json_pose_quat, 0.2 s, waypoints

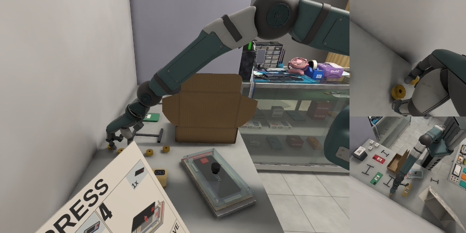R 616 472 25, 0 -1 -100, 77 63 -1, 22, tips 15 21 124, 15 73 125, 6 44 74. Base. Camera 78 664 452, 68 -55 -49, -62 -78 1
{"arm": {"position": [0.616, 0.472, 0.025], "rotation": [0.001, -0.428, -0.904, 0.003], "gripper": 0.022, "thumb": [0.015, 0.021, 0.124], "index": [0.015, 0.073, 0.125], "middle": [0.006, 0.044, 0.074]}, "base": [0.000, 0.000, 0.000]}

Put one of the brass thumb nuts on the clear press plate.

{"arm": {"position": [0.616, 0.472, 0.018], "rotation": [0.000, -0.428, -0.904, 0.002], "thumb": [0.015, 0.023, 0.124], "index": [0.015, 0.071, 0.125]}}
